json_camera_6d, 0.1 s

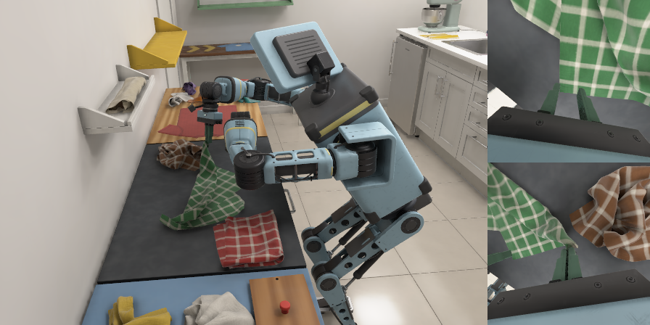R -148 -95 1674, -6 98 21, -70 -19 68, 2. L -3 31 1552, 4 88 47, -70 -31 65, 34. Base. Camera 1600, -4 -88 -46
{"right": {"position": [-0.148, -0.095, 1.674], "rotation": [-0.708, 0.102, -0.699, -0.704, -0.189, 0.685], "gripper": 0.002}, "left": {"position": [-0.003, 0.031, 1.552], "rotation": [-0.714, 0.352, -0.605, -0.699, -0.308, 0.645], "gripper": 0.034}, "base": [0.000, 0.000, 0.000]}

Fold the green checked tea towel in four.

{"right": {"position": [-0.148, -0.095, 1.673], "rotation": [-0.707, 0.102, -0.700, -0.705, -0.189, 0.684], "gripper": 0.000}, "left": {"position": [0.003, 0.029, 1.562], "rotation": [-0.683, 0.365, -0.633, -0.730, -0.292, 0.618], "gripper": 0.034}, "base": [0.000, 0.000, 0.000]}
